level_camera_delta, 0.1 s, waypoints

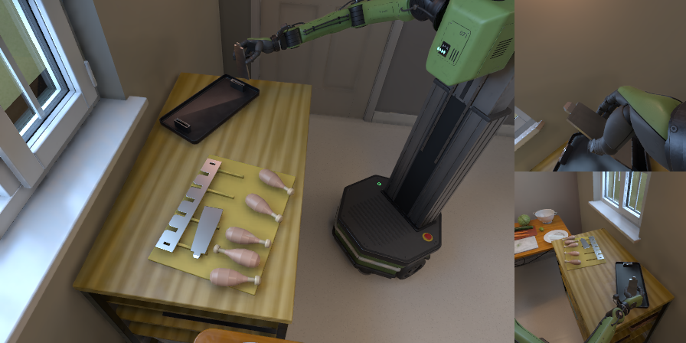R -53 760 1237, -60 30 -75, -78 0 62, 45, tips 15 16 124, 24 75 126, 7 77 126, -10 43 55. Base. Camera 913, 1 76 65, 100 -1 0

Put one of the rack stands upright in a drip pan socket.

R482507511487498509485t501519496i499491499m500490497r500499501 B500500500
